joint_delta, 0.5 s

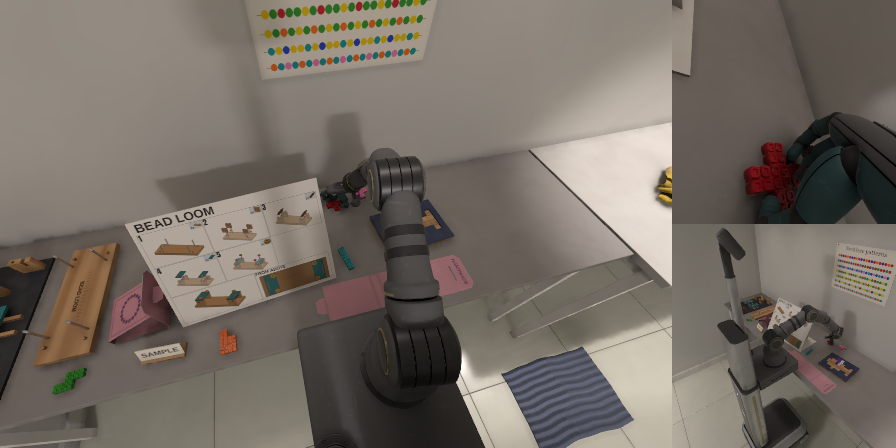R joints 9 59 -4 77 60 41 -107, 589 -3 2, 0 1 -100, 64 77 0, 25, tips 13 13 91, 13 65 91, 5 36 62. Torso joints 582. Base. Camera 11 141 724, 56 -14 -82, -25 -97 0

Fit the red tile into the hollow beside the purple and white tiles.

R500502500499501499498493t501503500i501495500m500500500 B500500500
